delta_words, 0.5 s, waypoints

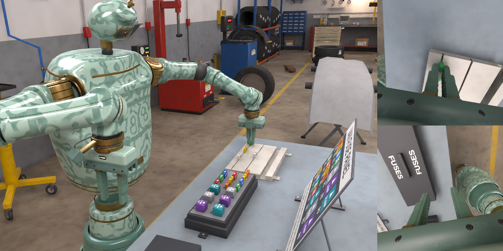R -180 397 679, -1 100 1, -92 -1 39, 40. L 271 579 1451, 1 100 0, 90 0 -44, 8. Base. Camera 618, -1 32 95, 100 3 0

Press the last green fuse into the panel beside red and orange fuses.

R down 1 L up 30 tipaway 1 close 7 B500500500
